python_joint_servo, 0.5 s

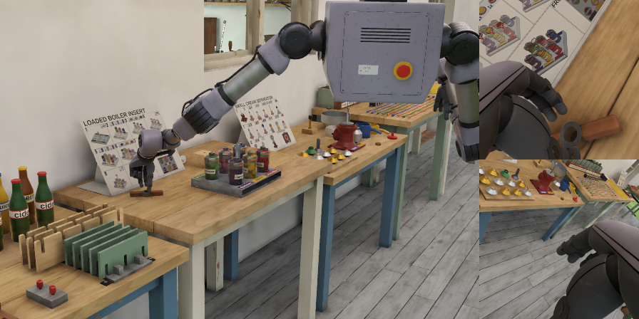R joints 14 19 127 17 -98 11, 496 -329 317, 6 0 -100, 100 0 6, 96, tips 15 -12 123, 26 105 124, 5 106 125, -16 106 122, -40 102 103. L joints -3 50 56 53 -29 5, 362 733 40, 0 0 -100, -86 -50 0, 41, tips 15 -18 124, 23 -73 125, 5 -74 125, -11 -40 66, -27 -38 59. Torso joints 732. Base. Camera -1576 264 709, 96 6 -28, 7 -100 2
right.servo_j([0.245, 0.333, 2.208, 0.301, -1.714, 0.199])
right.gripper.move(0.096)
right.move_thumb(0.015, -0.012, 0.123)
right.move_index(0.026, 0.105, 0.124)
right.move_middle(0.005, 0.106, 0.125)
right.move_ring(-0.016, 0.106, 0.122)
right.move_little(-0.040, 0.102, 0.103)
left.servo_j([-0.048, 0.866, 0.978, 0.919, -0.513, 0.088])
left.gripper.move(0.041)
left.move_thumb(0.015, -0.018, 0.124)
left.move_index(0.023, -0.073, 0.125)
left.move_middle(0.005, -0.074, 0.125)
left.move_ring(-0.011, -0.040, 0.066)
left.move_little(-0.027, -0.038, 0.059)
torso.move(0.732)
base.move(0.000, 0.000, 0.000)

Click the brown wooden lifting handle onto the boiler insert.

right.servo_j([0.245, 0.334, 2.208, 0.302, -1.714, 0.200])
left.servo_j([0.045, 0.818, 0.850, 0.976, -0.498, -0.060])
left.gripper.move(0.023)
left.move_thumb(0.015, -0.027, 0.124)
left.move_index(0.022, -0.064, 0.125)
left.move_middle(0.005, -0.065, 0.125)
